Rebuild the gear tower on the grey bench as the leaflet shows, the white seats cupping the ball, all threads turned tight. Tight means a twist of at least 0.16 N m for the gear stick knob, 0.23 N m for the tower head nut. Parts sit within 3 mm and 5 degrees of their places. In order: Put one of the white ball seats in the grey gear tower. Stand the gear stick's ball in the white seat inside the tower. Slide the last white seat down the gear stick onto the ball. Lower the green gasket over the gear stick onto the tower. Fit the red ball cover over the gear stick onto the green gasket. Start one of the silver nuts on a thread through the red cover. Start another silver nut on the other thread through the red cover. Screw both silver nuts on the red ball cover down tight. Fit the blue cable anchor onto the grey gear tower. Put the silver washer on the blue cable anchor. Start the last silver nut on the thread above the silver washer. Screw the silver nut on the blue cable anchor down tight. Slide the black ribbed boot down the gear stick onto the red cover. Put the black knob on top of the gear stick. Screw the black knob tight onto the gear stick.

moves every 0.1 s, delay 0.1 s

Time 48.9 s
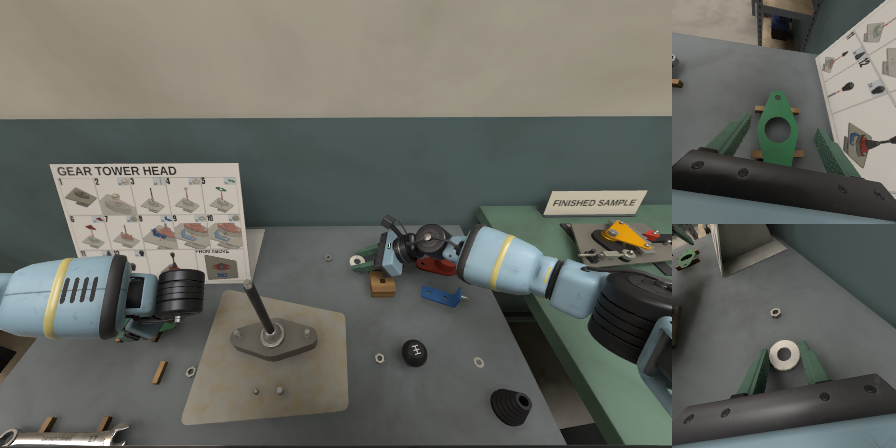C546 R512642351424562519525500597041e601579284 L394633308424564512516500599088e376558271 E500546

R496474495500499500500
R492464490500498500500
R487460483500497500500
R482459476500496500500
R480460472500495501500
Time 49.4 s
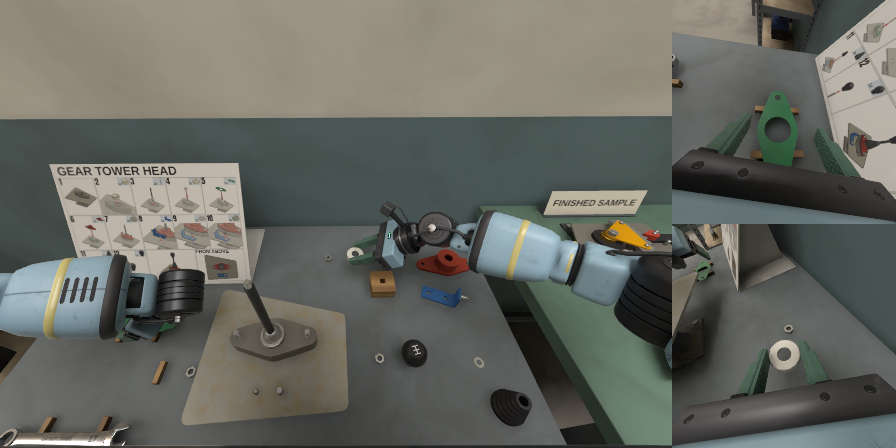C546 R509627347424562518522500597041e606570286 L394633308424564512516500599088e376558271 E500546

R479459471500495501500e505469506
R479460471500496500500e502468506
R479460472500496500500e500470505 L500499500
R479460472499495500500e497472505
R479461471499495500500e495473505
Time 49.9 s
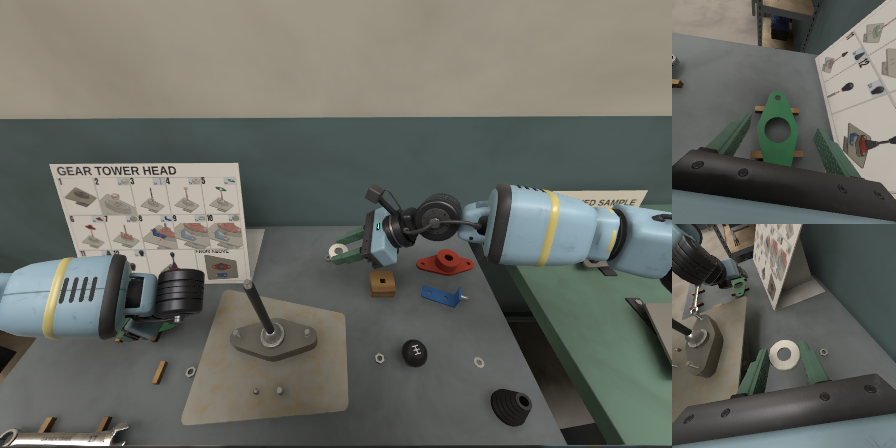C546 R499605331422562512515499599041e608553288 L394633308424564512516500599088e376558271 E500546

R479460472500495500500e493473505
R479460472500495500500e494473504
R479460471500495501500e491474504
R479460471500495501500
R480460472500496500500
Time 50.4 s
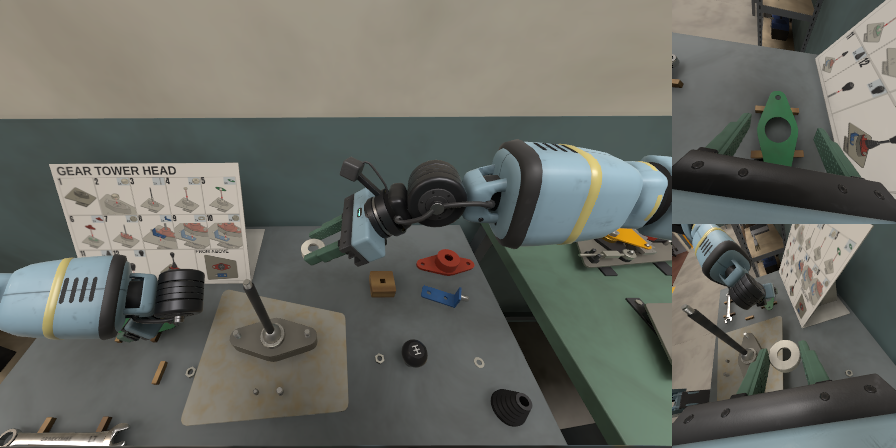C546 R488584316421562505506500600041e605538291 L394633308424564512516500599088e376558271 E500546

R480461472500496500500
R479467472500496500500
R479475471499496500500
R480486472
R481495474
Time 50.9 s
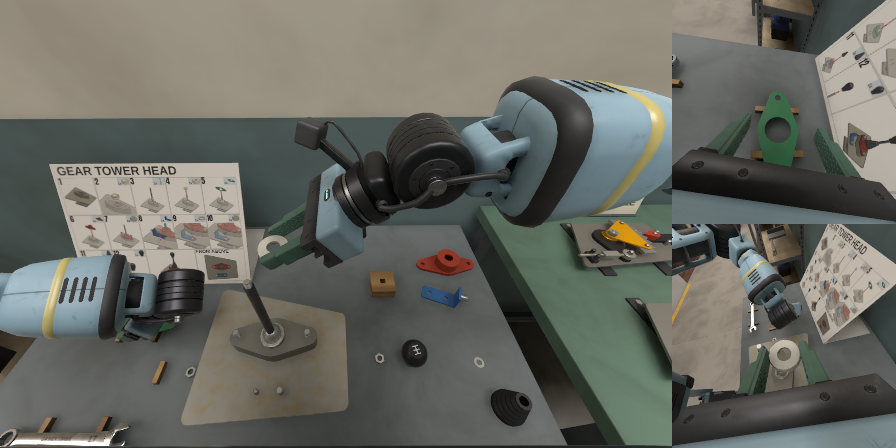C546 R477566300421562499499500600041e598525292 L394633308424564512516500599088e376558271 E500546

R486500481
R491502488e490491501
R496506495e494494500
R499513499
R500524500
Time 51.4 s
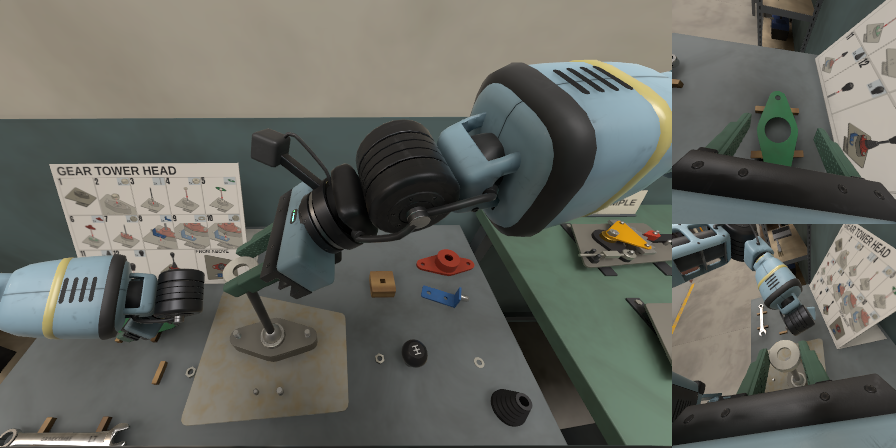C546 R471566291421562499499500600041e591519293 L394633308424564512516500599088e376558271 E500546

R500534500
R500542500
R500547501
R500548501
R501546500e498539505
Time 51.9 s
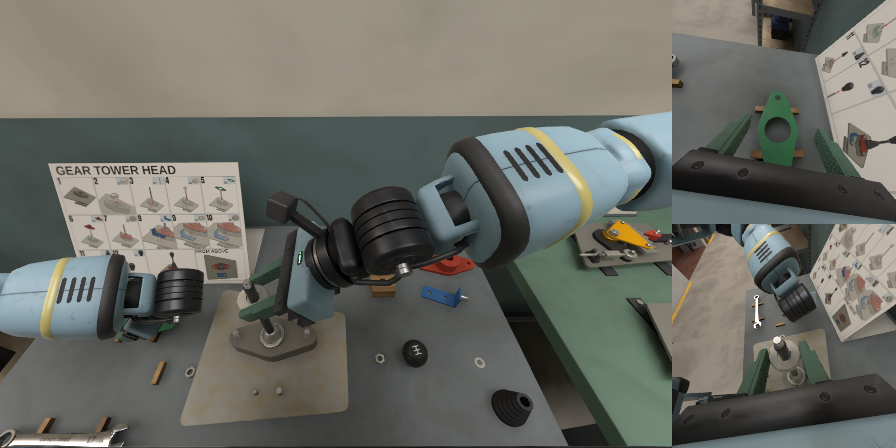C546 R471581291421562499498500600041e589529296 L394632308424564512516500599088e376558271 E500546

R501539500e499532503
R500531500
R500522500
R500512501
hold
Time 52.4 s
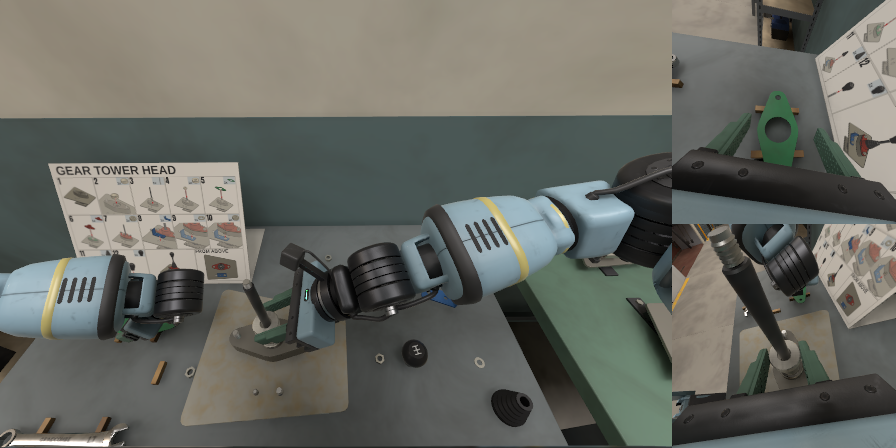C546 R471602291421561498498500600041e588546298 L394632308424564512516500599088e376558271 E500546

R500502500
hold
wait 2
R500501500
R501502500
R501504500
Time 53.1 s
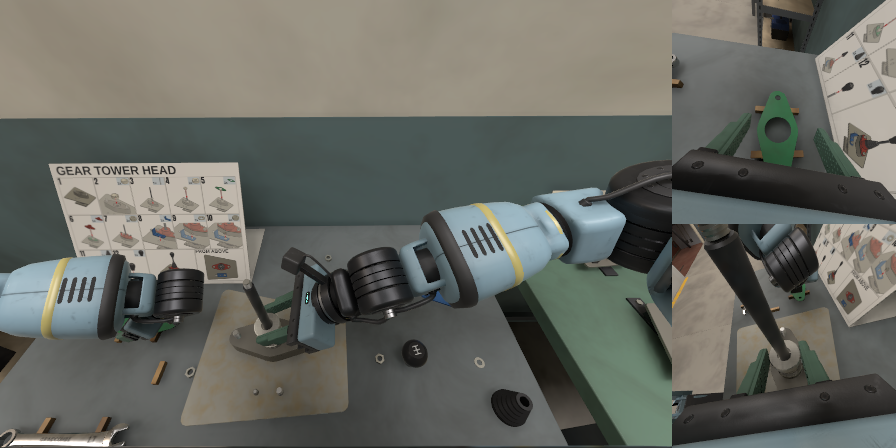C546 R471605291421561499498500600041e588547298 L394632308424564512516500599088e376558271 E500546

R501505500
R500505500
R500505500
R500505500
R500505500
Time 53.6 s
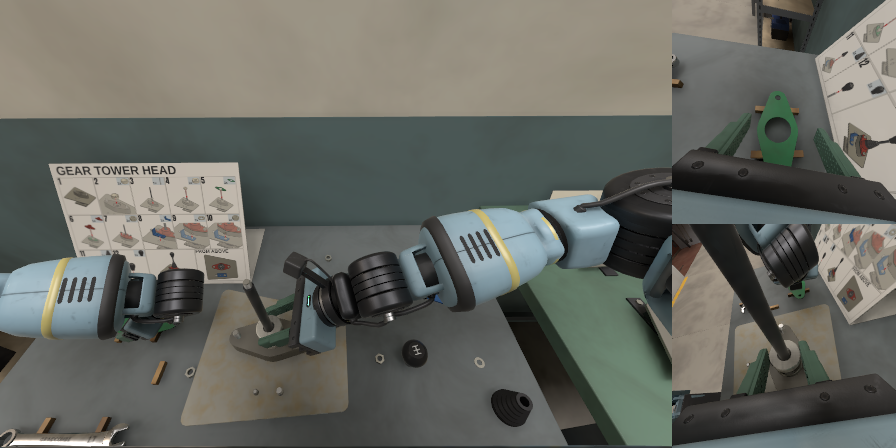C546 R471607292421561499498500600041e588549298 L394632308424564512516500599088e376558271 E500546

R500504500
R500504500
R500504500
hold
hold
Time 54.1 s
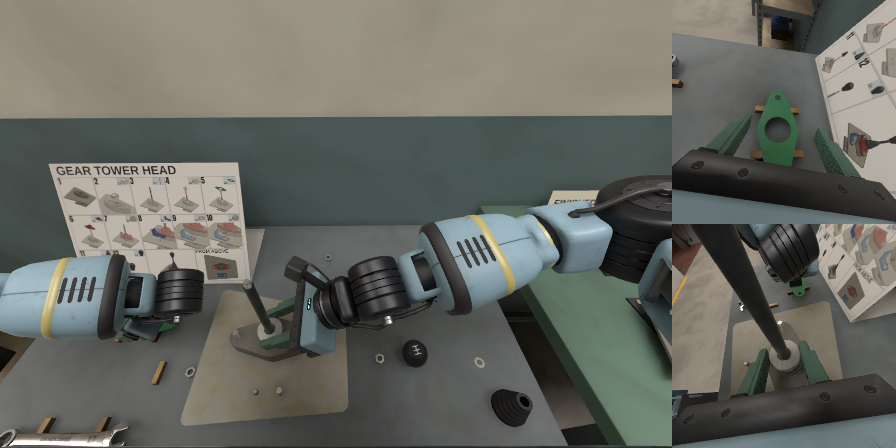C546 R471609292421561499498500600041e588552298 L394632308424564512516500599088e376558271 E500546

R500500500
R500499500500500500515
hold
hold
R500500500
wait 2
